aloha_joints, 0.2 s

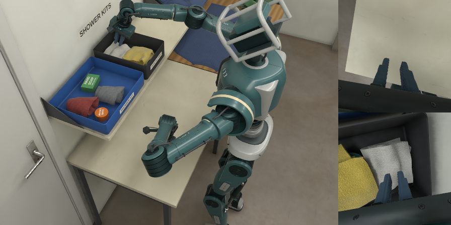R joints 104 -2 -95 29 -87 84 -59, 678 -60 1211, 32 1 -95, 95 0 32, 14. L joints 89 63 -123 134 -124 65 -96, 313 241 929, 13 1 -99, 8 -100 0, 24. Torso joints 501. Base. Camera -107 1062 2255, 28 -59 -76, -91 -41 -1
[1.554, 1.105, -2.153, 2.340, -2.160, 1.143, -1.671, 0.22, 1.824, -0.034, -1.658, 0.502, -1.519, 1.461, -1.035, 0.12, 0.501, 0.000, 0.000, 0.000]

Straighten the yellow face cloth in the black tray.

[1.554, 1.105, -2.153, 2.341, -2.161, 1.143, -1.670, 0.22, 1.837, -0.022, -1.658, 0.543, -1.521, 1.463, -1.007, 0.45, 0.501, 0.000, 0.000, 0.000]
